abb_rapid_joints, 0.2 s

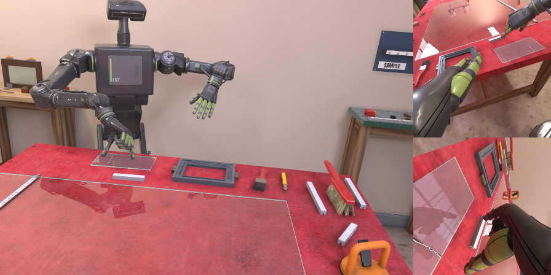R joints 68 28 -70 83 51 -50 -25, 644 -81 59, 54 -21 -81, 36 93 0, 65, tips 15 -8 124, 15 101 125, 6 44 74, -10 40 66, -22 39 60. L joints 44 81 -37 115 102 -59 16, 419 274 149, -15 -39 -91, -94 34 1, 29, tips 55 -104 74, 27 -143 96, 4 -153 102, -18 -145 97, -40 -123 85. Torso joints 349. Base. Camera 1871 -164 593, -89 30 -35, 30 95 7
T_ROB_R: MoveAbsJ [67.8,28.1,-70.1,82.6,50.7,-49.7,-25.1], vmax, fine, tool0;
T_ROB_R: g_MoveTo 65.2;
T_ROB_R: Set_thumb [14.9,-7.8,124.3];
T_ROB_R: Set_index [14.9,100.9,125.2];
T_ROB_R: Set_middle [6.3,43.9,73.9];
T_ROB_R: Set_ring [-9.9,40.1,65.9];
T_ROB_R: Set_little [-21.5,38.7,59.6];
T_ROB_L: MoveAbsJ [44.1,80.6,-36.9,114.6,102.1,-58.9,16.1], vmax, fine, tool0;
T_ROB_L: g_MoveTo 29.2;
T_ROB_L: Set_thumb [55.2,-104.0,74.2];
T_ROB_L: Set_index [26.5,-143.3,96.5];
T_ROB_L: Set_middle [4.2,-153.2,101.9];
T_ROB_L: Set_ring [-17.5,-145.3,97.0];
T_ROB_L: Set_little [-39.7,-122.9,85.2];
Set_torso [348.8];
Set_base [0.0,0.0,0.0];

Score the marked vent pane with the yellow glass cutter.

T_ROB_R: MoveAbsJ [67.8,28.0,-70.1,82.4,50.7,-49.7,-25.1], vmax, fine, tool0;
T_ROB_R: g_MoveTo 64.7;
T_ROB_R: Set_thumb [15.0,-7.9,124.5];
T_ROB_R: Set_index [14.6,100.8,124.7];
T_ROB_R: Set_middle [6.3,43.9,74.0];
T_ROB_R: Set_ring [-10.0,40.1,65.5];
T_ROB_R: Set_little [-21.3,38.7,59.7];
T_ROB_L: MoveAbsJ [44.0,80.6,-37.0,114.4,102.2,-58.9,15.9], vmax, fine, tool0;
T_ROB_L: g_MoveTo 28.7;
T_ROB_L: Set_thumb [55.1,-104.5,74.4];
T_ROB_L: Set_middle [4.0,-152.9,101.9];
T_ROB_L: Set_ring [-18.3,-145.0,96.4];
Set_base [-2.4,-2.5,0.0];
